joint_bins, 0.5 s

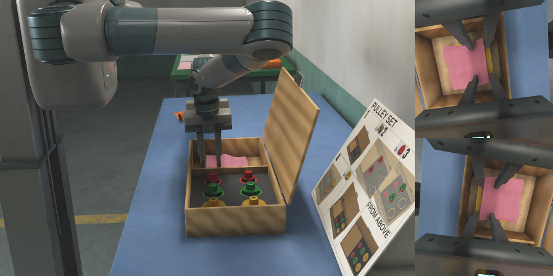R joints 92 10 -121 127 -115 58 -147, 384 21 853, 2 14 -99, 100 0 2, 34. L joints 72 39 -101 136 60 -77 10, 385 118 849, 2 -14 -99, -100 0 -2, 33. Torso joints 753. Base. Camera 369 -1241 1379, 1 94 -33, 100 -2 -4

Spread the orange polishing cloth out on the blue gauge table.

151 135 145 142 156 134 132 67 139 129 136 136 144 122 131 66 128 128 128 128
